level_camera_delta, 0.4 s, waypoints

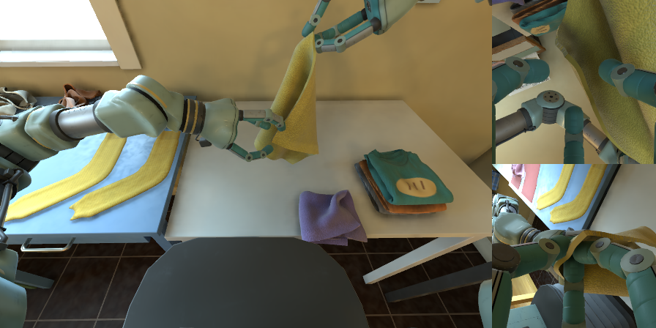R 118 118 406, -84 53 15, 52 85 -10, 2, tips 0 -11 145, 4 6 143, -7 4 144. L 51 275 326, 89 40 21, -27 9 96, 47, tips 0 32 147, 27 -16 146, -27 -16 146. Base. Head 0 49. Camera 1293, 0 75 66, 100 0 0

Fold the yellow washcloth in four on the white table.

R500500500500500500498t500510495i491492493m511493493 L526511501500500500501t500500500i500500500m500500500 B500500500 E500499
